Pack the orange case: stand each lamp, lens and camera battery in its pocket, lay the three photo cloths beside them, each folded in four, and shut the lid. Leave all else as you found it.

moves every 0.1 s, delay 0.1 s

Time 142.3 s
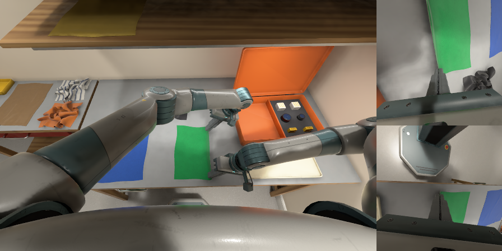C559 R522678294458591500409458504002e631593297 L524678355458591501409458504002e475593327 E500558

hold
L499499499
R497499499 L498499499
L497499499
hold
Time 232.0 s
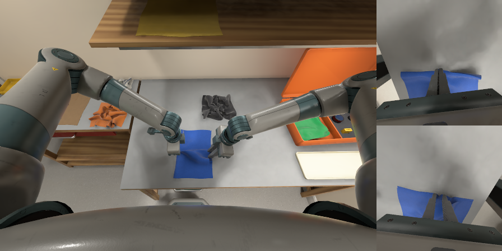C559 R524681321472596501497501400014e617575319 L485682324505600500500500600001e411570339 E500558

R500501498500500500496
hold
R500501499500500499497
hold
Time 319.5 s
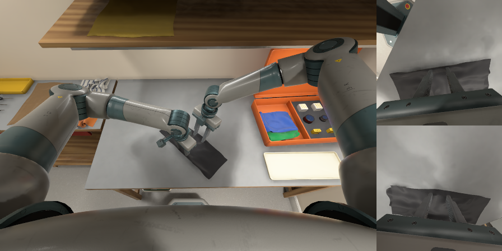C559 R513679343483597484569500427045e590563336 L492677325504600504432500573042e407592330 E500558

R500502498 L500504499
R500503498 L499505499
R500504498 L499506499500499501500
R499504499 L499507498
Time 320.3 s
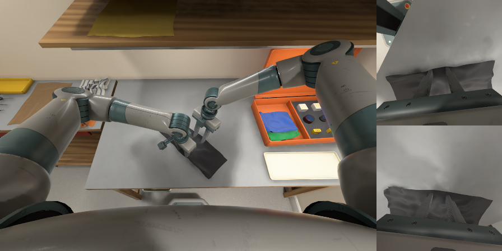C559 R512681343484597485569500427042e590565336 L492681324503600504431500572042e408595329 E500558

hold
L500501499
R500501498500500500503
R500501498500500500503
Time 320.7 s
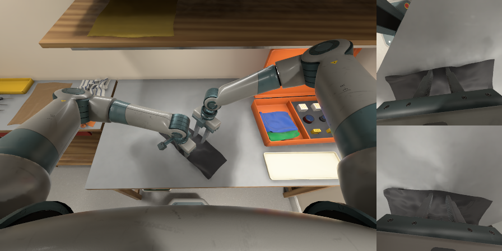C559 R512682343484598485569501427043e589565336 L492682324503600504431500572042e408595329 E500558

R500501498499500500497
hold
hold
R500501498500500500509
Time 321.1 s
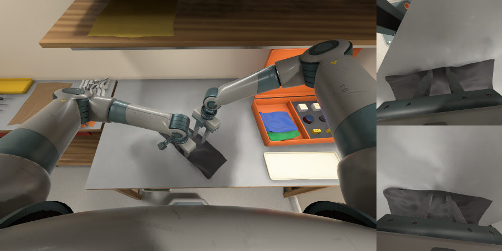C559 R512682343484598485569500427045e589565336 L492682324503600503431500573042e408595329 E500558

hold
hold
R500501498500500500490
hold
R500501498500500500505
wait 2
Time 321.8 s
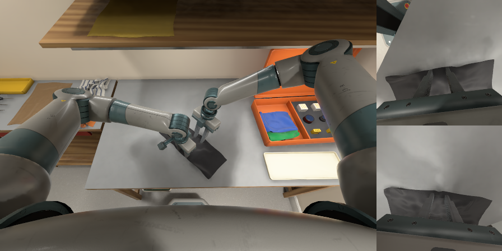C559 R512682343484598485569500427035e589565336 L492682324503600503431500573042e408595329 E500558

hold
hold
R500501499500500500493 L500501498500500500495
hold
R500501499500500500490
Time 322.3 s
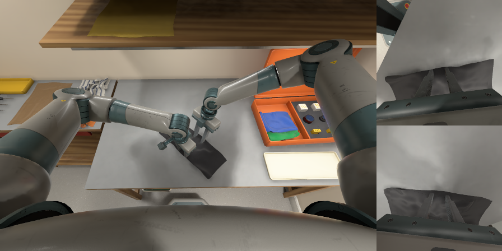C559 R512682343484598485569500427037e589565336 L492682324503600503431500572037e408595329 E500558

hold
R500501498500500500504 L500501499500500500494
hold
hold
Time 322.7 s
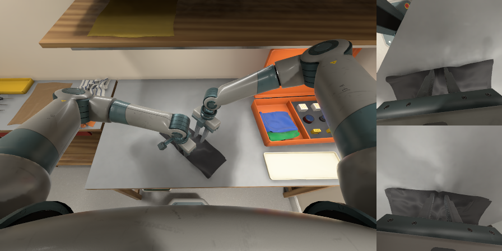C559 R512682343484598485569500427033e589565336 L492682324503600504431500572031e408595329 E500558

hold
R500501498500500500494 L499501499500500500495
hold
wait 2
R500501499500500500495 L500501499500500500495
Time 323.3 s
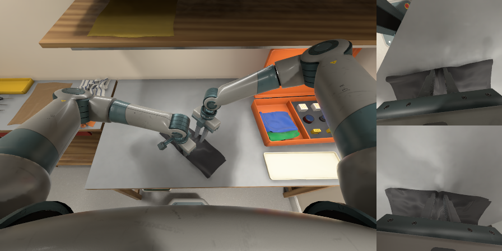C559 R512682343484598485569500427027e589565336 L492682324503600503431500572027e408595329 E500558

hold
hold
hold
R500501499500500500494 L500501499500500500494
hold
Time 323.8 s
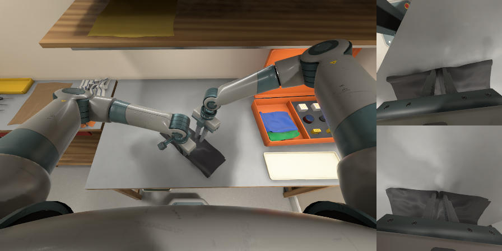C559 R512682343484598485569500427022e589565336 L492682324503600504431500572022e408595329 E500558

hold
hold
R501501498500500500495 L500501498500500500495
hold
hold
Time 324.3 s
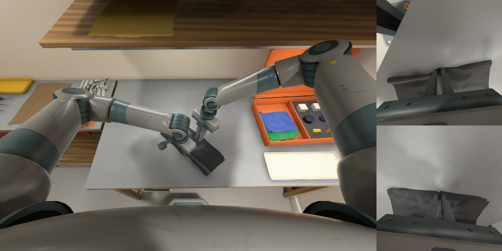C559 R512682343484598485569500427012e589565336 L492682324503600504431499572012e408595329 E500558

hold
hold
R500499499 L500499499
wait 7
R500500499500500500496 L500500499500500500495
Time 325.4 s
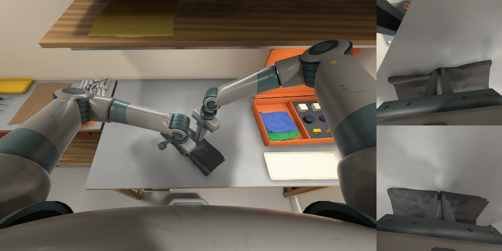C559 R512681343484598485569500427012e589565336 L492682324503600503431500572012e408595329 E500558

hold
R500500499500500500503
R500501499 L500500499500500500503
R500501499501500500495 L500500499500500500495
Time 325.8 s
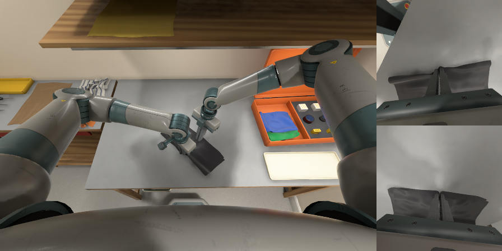C559 R512681343484597485569500427007e589565336 L492682324503600503431500572005e408595329 E500558

R500500499
hold
hold
hold
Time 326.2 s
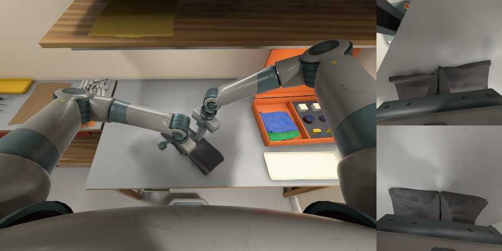C559 R512681343484598485569501428002e589565336 L492682324503600503431500573001e408595329 E500558

hold
R500498499 L499498499
R500496499 L499496499
R500492500 L500491499
R501488500 L500487499
R501484500 L500483498
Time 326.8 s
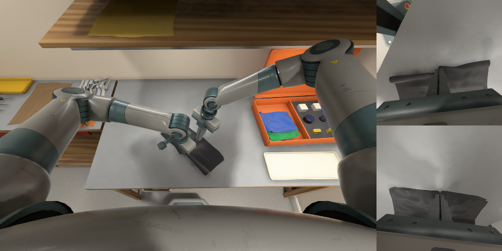C559 R512680342484598485569500428002e589564336 L492681324503600503431500573001e408595329 E500558

R500481499 L500481499
R500479499500501500500 L500479499501501500500
R501478499 L500478499
R501477498500501501500e505485500 L500476498501502500500
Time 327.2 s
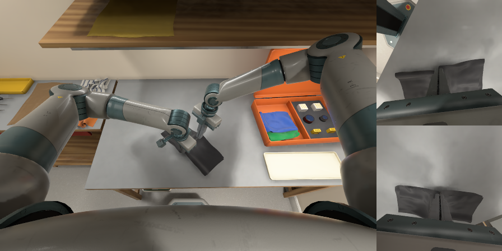C559 R512675343484598485569501427002e591560336 L492675324503600504431500573001e407592330 E500558

R502475498501502501500 L501474498501502500500
R503473498501503501500 L501472499502503500500
R504472498502503501500 L501472499502503500500
R504471497502503500500 L501472499502503501500
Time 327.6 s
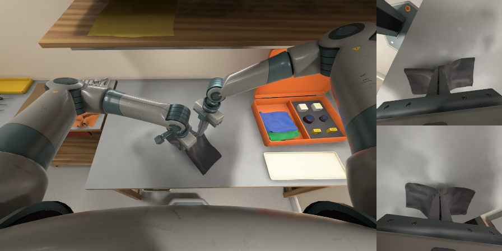C559 R513666342482598487567502426002e594554335 L493666324504600505433499574001e407587332 E500558

R504472497502503500500 L501472499502503501500e503480509
R504472497502503500500 L502472499502503501500
R504472497502504501500 L501472500502504501500
R506473497502505501500e513481494 L502473500502505501500
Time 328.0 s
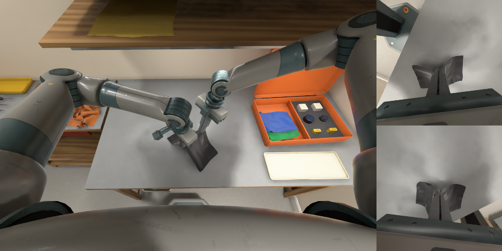C559 R514657342481598490564504423002e598547334 L493657324504600508436496577001e408581335 E500558

R507474496502507501500e512481494 L503474501503507501500
R510476495503509501500 L505476503503510501500
R512477495504512501500 L507477504504512501500
R513479494504513501500 L508479505504513502500
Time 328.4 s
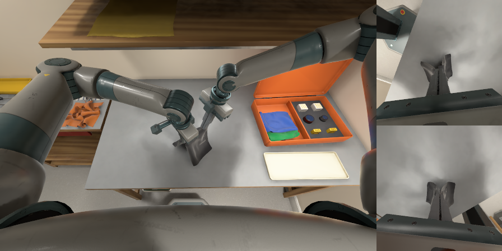C559 R516648341479598494558507419002e603541331 L494648325504599511442493581001e410575337 E500558

R514478494504514501500 L508478506504514502500
R514478494504514501500 L508478506504514502500
R514479494504514502500 L507479506504514501500
R513481495504513502500 L507480505504513501500
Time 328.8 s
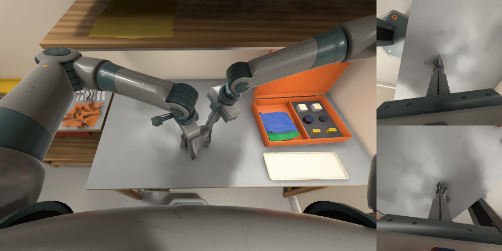C559 R521642339477597502544512411002e611537327 L497641327504599515456488589001e413569340 E500558

R512483495503512501500 L506482505504511501500
R509486496502509500500 L505486503503509501500
R506490497502506500500 L502490502502506501500
R503494498
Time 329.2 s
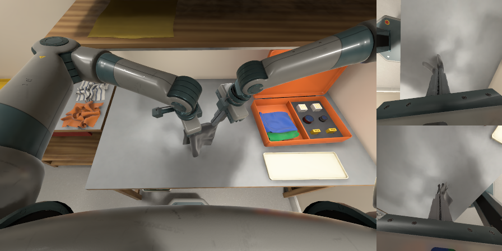C559 R525636338476597509532517407002e618535322 L499636329505598519468484593001e415563342 E500558

L499497500
hold
hold
hold
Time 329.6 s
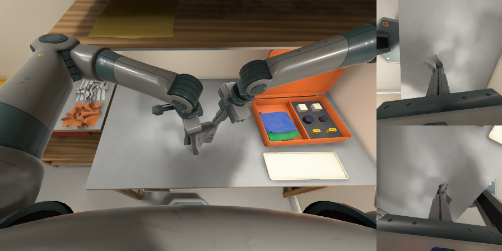C559 R526634337476597511528518406002e619534321 L500634330506598519472483594001e416562342 E500558

hold
hold
hold
hold
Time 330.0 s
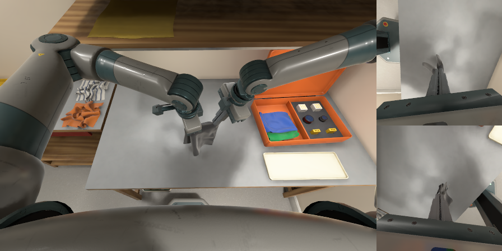C559 R526634337476597511528518406002e619534321 L500634330505598519472483594001e416562342 E500558

hold
hold
hold
hold
